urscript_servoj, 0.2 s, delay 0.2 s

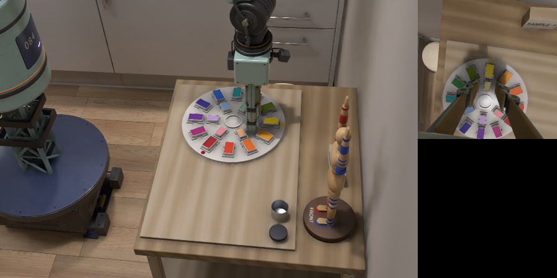R joints 13 56 99 0 25 -14, 809 -186 48, 0 0 -100, 0 -100 0, 50. Torso joints 155. Camera 903 -1215 1129, -14 65 -75, 99 14 -6
servoj([0.2351, 0.9701, 1.7335, 0.0018, 0.4390, -0.2373])
rq_move(182)
set_torso([0.155])

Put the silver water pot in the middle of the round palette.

servoj([0.2364, 0.9527, 1.7357, 0.0019, 0.4538, -0.2386])
